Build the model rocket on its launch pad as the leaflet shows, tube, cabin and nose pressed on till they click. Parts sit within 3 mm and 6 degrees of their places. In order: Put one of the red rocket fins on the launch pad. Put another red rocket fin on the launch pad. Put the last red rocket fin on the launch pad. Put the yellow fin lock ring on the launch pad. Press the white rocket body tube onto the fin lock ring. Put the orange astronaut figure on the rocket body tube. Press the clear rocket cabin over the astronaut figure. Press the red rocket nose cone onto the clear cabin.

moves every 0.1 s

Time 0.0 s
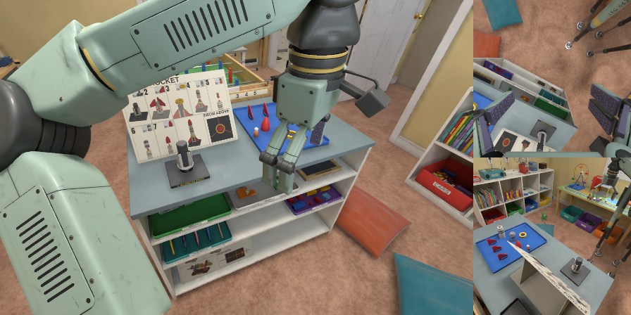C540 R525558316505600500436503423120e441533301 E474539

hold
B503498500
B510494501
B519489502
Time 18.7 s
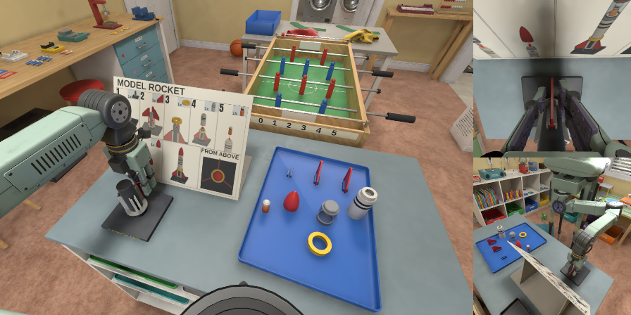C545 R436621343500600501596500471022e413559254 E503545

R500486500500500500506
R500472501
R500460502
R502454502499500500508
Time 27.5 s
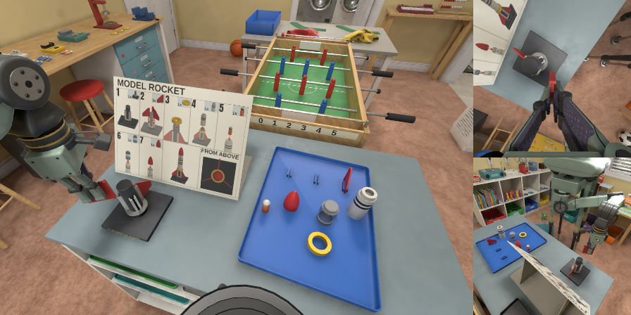C545 R423595317501600500524499403003e416552230 E503545

R487500497
R496500499500501500500
hold
hold
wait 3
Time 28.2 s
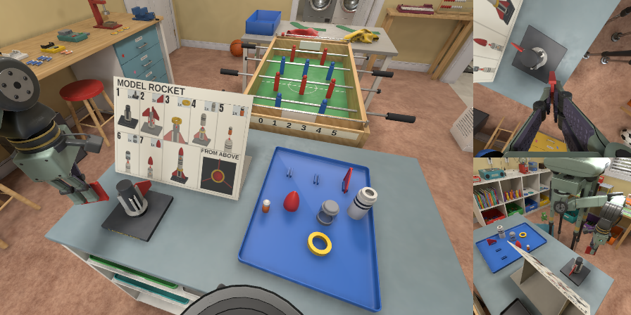C545 R421595317500600500523499403003e416553228 E503545

R499502508
R497505516499499500500
R496508521
R496510520500500500500
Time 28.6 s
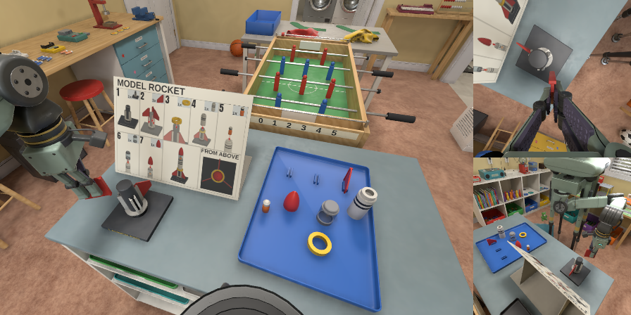C545 R420597322501600498524498403003e415553234 E503545

R497511515
R498512511
R500512507
R500511503
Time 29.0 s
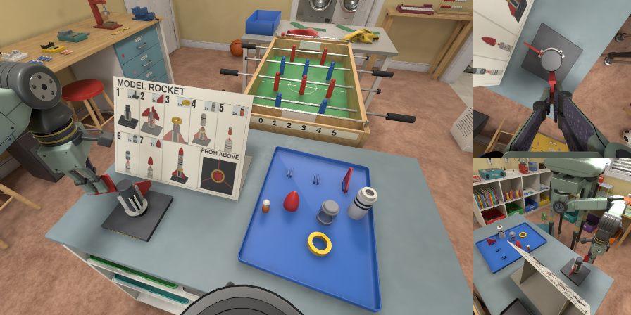C545 R419601327501600498524498403003e414555239 E503545

R501509501
R501507500
R501505500
R500504500
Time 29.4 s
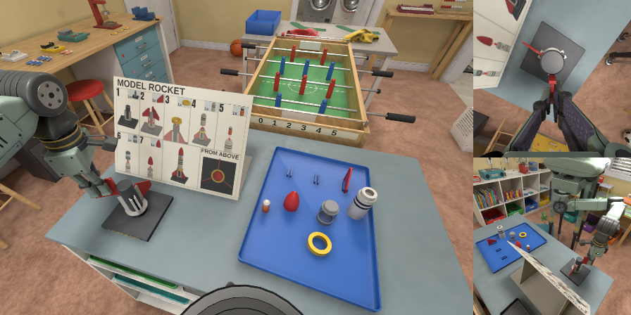C545 R419605327501600499524499403003e414557239 E503545

R500504500
R500503500
hold
hold
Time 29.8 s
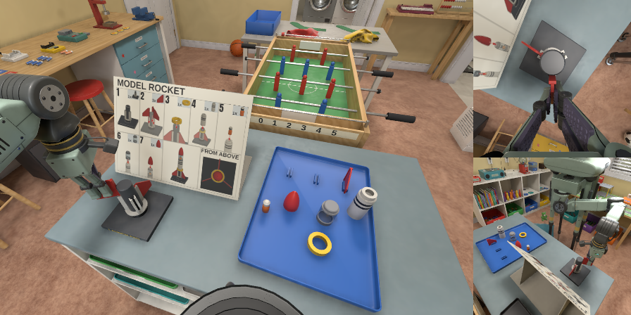C545 R419606327501600499524499403003e413557239 E503545

R500507500
R500515500
R500521500
R500522500
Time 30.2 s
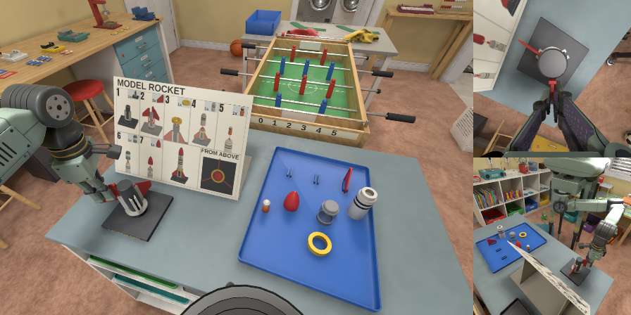C545 R419612327501600499524498403003e413560238 E503545

R500520500
R500519500
R500513500
R500508500
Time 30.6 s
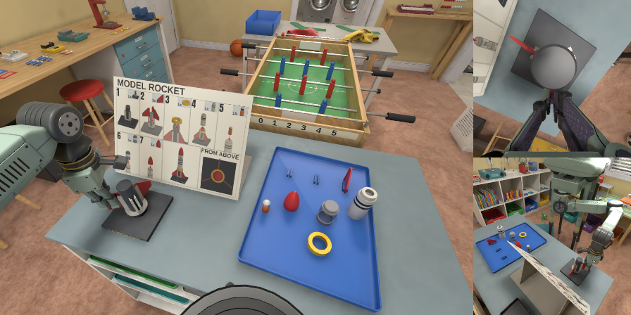C545 R419619327501600499524499403003e412564238 E503545

R500504500
R500502500
R500501500
hold
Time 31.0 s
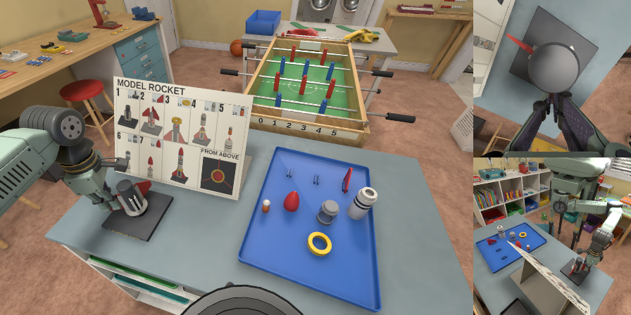C545 R419621327501600499524499403003e412564238 E503545

hold
R500500500500500500516
hold
hold
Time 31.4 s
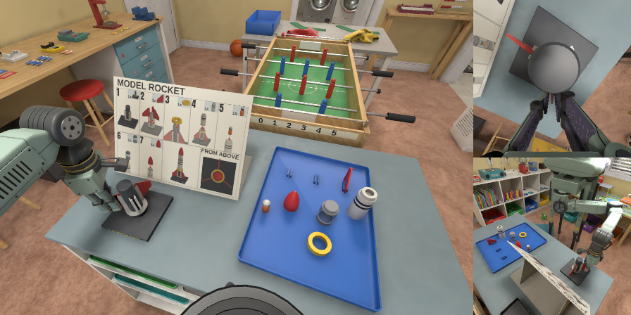C545 R419621327501600499524499403014e412564238 E503545

hold
hold
hold
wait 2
R499486500500500500506
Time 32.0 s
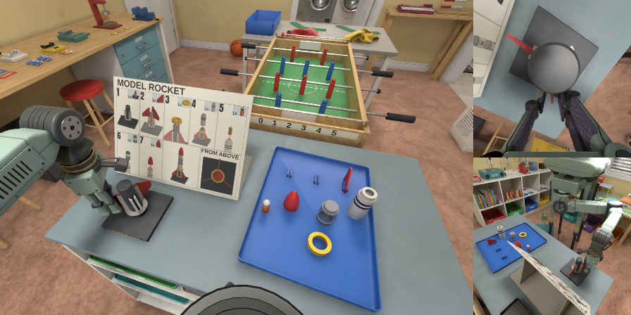C545 R419620327501600499524498403022e412564238 E503545

R498470500
R498457500500498500500
R499451500500496500508
R508452501500493500500
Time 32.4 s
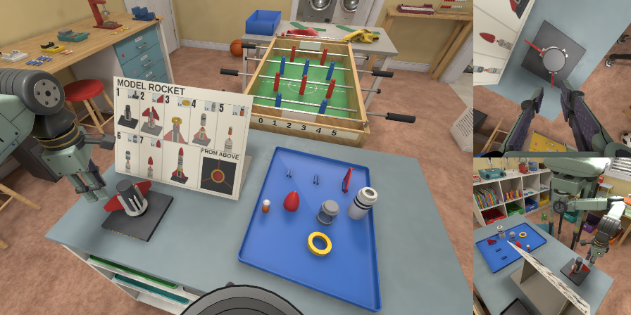C545 R419601327501600499528499404035e414556239 E503545

R521460503500490500500
R536477506500490500500
R548493508500491500500
R553504508500492500500
